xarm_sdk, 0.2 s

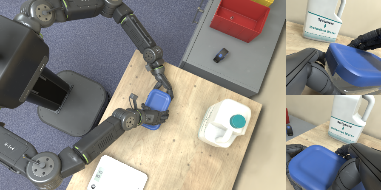R 590 110 79, -6 47 -88, 99 12 0, 81, tips 12 -14 101, 18 94 101, 4 93 103, -10 91 101, -24 93 82. L 590 163 32, 4 -87 -49, -100 -5 0, 73, tips 12 7 104, 17 -79 105, 4 -78 106, -10 -72 102, -22 -72 92. Camera 594 -37 1042, -8 18 -98, 91 42 1
right.set_servo_cartesian([589.7, 109.7, 79.3, -179.8, -28.1, 96.7])
right.set_gripper_position(850)
right.move_thumb(12.1, -13.7, 101.3)
right.move_index(17.9, 94.3, 101.1)
right.move_middle(3.6, 92.9, 103.0)
right.move_ring(-9.9, 91.4, 101.3)
right.move_little(-23.6, 92.8, 82.3)
left.set_servo_cartesian([589.8, 163.1, 31.7, 179.9, -60.4, -87.1])
left.set_gripper_position(771)
left.move_thumb(12.2, 7.3, 104.2)
left.move_index(17.1, -79.3, 105.0)
left.move_middle(3.5, -77.5, 105.6)
left.move_ring(-10.4, -71.8, 102.0)
left.move_little(-22.4, -72.4, 92.5)

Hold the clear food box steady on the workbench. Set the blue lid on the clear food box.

right.set_servo_cartesian([588.4, 110.7, 74.1, -179.9, -28.2, 96.6])
right.set_gripper_position(844)
right.move_thumb(10.4, -1.4, 104.1)
right.move_index(18.0, 84.5, 104.3)
right.move_middle(3.8, 89.8, 103.2)
right.move_ring(-9.9, 86.8, 102.4)
right.move_little(-24.2, 93.1, 82.8)
left.set_servo_cartesian([589.6, 163.3, 31.7, 179.9, -60.5, -87.1])
left.set_gripper_position(616)
left.move_thumb(12.3, -10.5, 107.2)
left.move_index(16.5, -66.4, 105.4)
left.move_middle(3.1, -72.0, 105.4)
left.move_ring(-10.4, -71.7, 102.0)
left.move_little(-22.8, -73.8, 91.7)
